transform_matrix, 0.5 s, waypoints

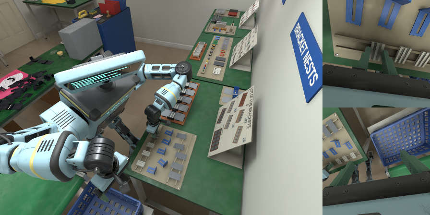R 469 -312 311, 0 0 -100, 0 -100 0, 110. L 350 75 32, 0 0 -100, 17 -99 0, 28. Base. Camera 729 -397 923, -39 56 -73, 84 54 -3
right matrix: 1.000 0.000 0.000 0.469 0.000 -1.000 0.000 -0.312 0.000 0.000 -1.000 0.311; gripper: 0.110
left matrix: 0.986 0.166 -0.002 0.350 0.166 -0.986 -0.002 0.075 -0.002 0.002 -1.000 0.032; gripper: 0.028
base: 0.000 0.000 0.000

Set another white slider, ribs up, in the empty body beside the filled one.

right matrix: 1.000 0.000 0.001 0.469 0.000 -1.000 0.000 -0.312 0.001 0.000 -1.000 0.311
left matrix: 0.991 -0.129 -0.024 0.349 -0.129 -0.992 0.003 0.166 -0.024 0.000 -1.000 0.054; gripper: 0.025
